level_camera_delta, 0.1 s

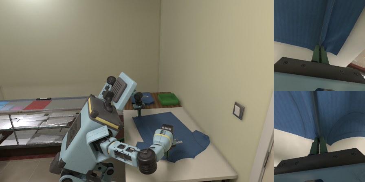R 195 841 981, 2 100 0, 95 -2 30, 6. L 14 841 1583, 4 100 0, -96 4 -28, 4. Base. Camera 875, 0 34 94, 100 1 0

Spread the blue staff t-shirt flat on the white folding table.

R512477501501500496495 L511477505501500495497
